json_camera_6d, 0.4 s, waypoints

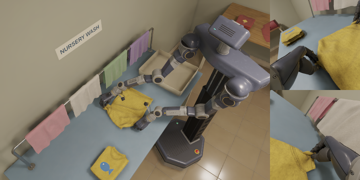R -263 134 1631, -35 69 63, -82 10 -57, 0, tips 14 37 126, 24 50 125, 5 51 127, -10 43 56, -22 42 51. L 18 281 1556, -27 41 87, 78 -44 45, 10, tips 15 -34 124, 23 -59 126, 7 -59 125, -10 -40 66, -21 -39 60. Base. Camera 2218, 3 -61 -79
{"right": {"position": [-0.263, 0.134, 1.631], "rotation": [0.455, 0.715, -0.531, -0.817, 0.097, -0.568], "gripper": 0.000, "thumb": [0.014, 0.037, 0.126], "index": [0.024, 0.050, 0.125], "middle": [0.005, 0.051, 0.127], "ring": [-0.010, 0.043, 0.056], "little": [-0.022, 0.042, 0.051]}, "left": {"position": [0.018, 0.281, 1.556], "rotation": [-0.565, -0.799, 0.207, 0.781, -0.436, 0.447], "gripper": 0.010, "thumb": [0.015, -0.034, 0.124], "index": [0.023, -0.059, 0.126], "middle": [0.007, -0.059, 0.125], "ring": [-0.010, -0.040, 0.066], "little": [-0.021, -0.039, 0.060]}, "base": [0.000, 0.000, 0.000]}

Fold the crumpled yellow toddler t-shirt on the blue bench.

{"right": {"position": [-0.262, 0.134, 1.631], "rotation": [0.456, 0.714, -0.531, -0.816, 0.099, -0.569], "gripper": 0.000, "thumb": [0.017, 0.062, 0.117], "index": [0.021, 0.042, 0.122], "middle": [0.005, 0.040, 0.121], "ring": [-0.010, 0.041, 0.057], "little": [-0.021, 0.041, 0.051]}, "left": {"position": [0.018, 0.281, 1.556], "rotation": [-0.555, -0.804, 0.214, 0.787, -0.425, 0.447], "gripper": 0.000, "thumb": [0.015, -0.042, 0.125], "index": [0.023, -0.050, 0.126], "middle": [0.007, -0.051, 0.125], "ring": [-0.010, -0.040, 0.066], "little": [-0.021, -0.039, 0.059]}, "base": [0.000, 0.000, 0.000]}
